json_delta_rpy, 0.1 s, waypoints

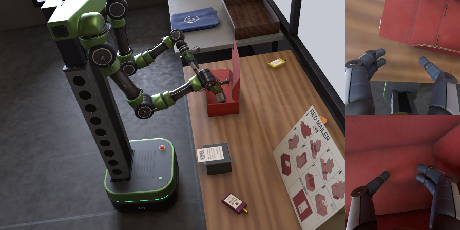R 600 -58 22, 39 -6 -92, -3 -100 6, 58, tips 0 -38 146, 12 38 146, -12 37 147. L 461 204 58, 37 -7 -93, 13 -98 13, 72, tips 0 45 145, 12 -44 147, -12 -45 147. Base. Camera 518 -1466 1235, -11 74 -67, 99 2 -15

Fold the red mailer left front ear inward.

{"right": {"position": {"x": -1.9, "y": -0.7, "z": -14.0}, "rotation": {"roll": -0.6, "pitch": 0.8, "yaw": -0.1}, "grip": 0.53, "thumb": {"thumb_x": 0.0, "thumb_y": -7.4, "thumb_z": 1.0}, "index": {"index_x": 0.0, "index_y": -0.3, "index_z": 0.0}, "middle": {"middle_x": 0.0, "middle_y": 1.1, "middle_z": 0.5}}, "left": {"position": {"x": 60.2, "y": -8.8, "z": -20.0}, "rotation": {"roll": -2.7, "pitch": 4.2, "yaw": -0.6}, "grip": 0.58, "thumb": {"thumb_x": 0.0, "thumb_y": 0.6, "thumb_z": -0.1}, "index": {"index_x": 0.0, "index_y": -0.4, "index_z": 0.1}, "middle": {"middle_x": 0.0, "middle_y": -0.5, "middle_z": 0.2}}, "base": {"forward": -0.2, "left": 0.3, "turn_left": 0.0}}
